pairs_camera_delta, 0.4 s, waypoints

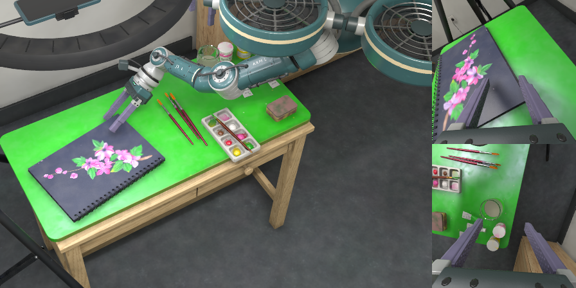R -42 -373 1743, -7 73 68, -61 -57 55, 80. L -294 -62 1700, -66 74 16, -39 -52 76, 56. Camera 1917, 5 -62 -78

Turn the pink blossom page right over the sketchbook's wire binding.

R: position x=+0 y=+0 z=+0 | L: position x=+11 y=-18 z=-38 rotation rx=+0.0 ry=-0.3 rz=-0.4 grip=-1
